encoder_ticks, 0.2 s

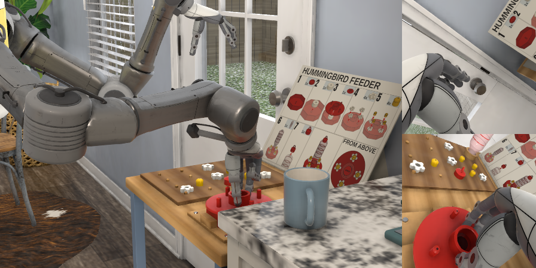R joints 34 68 -37 103 91 -58 -29, 617 -357 61, 0 0 -100, 51 86 0, 37, tips 14 24 134, 26 78 136, 5 76 135, -11 47 60. L joints 54 1 -1 105 -16 -111 -2, 699 212 312, 18 27 -95, -98 3 -18, 104, tips 9 10 133, 25 -112 135, 6 -113 135, -11 -113 131. Torso joints 724. Base. Camera 273 -1521 508, 21 95 -25, 98 -22 -1
2436,2823,1632,3221,3085,1392,1715,37,14,24,134,26,78,136,5,76,135,-11,47,60,2665,2064,2041,3246,1863,782,2030,104,9,10,133,25,-112,135,6,-113,135,-11,-113,131,724,0,0,2048

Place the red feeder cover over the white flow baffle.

2432,2820,1630,3218,3082,1396,1711,22,19,67,116,23,53,128,6,56,127,-11,46,60,2665,2064,2041,3245,1863,782,2031,104,9,10,133,25,-112,135,6,-113,135,-11,-113,131,724,0,0,2048
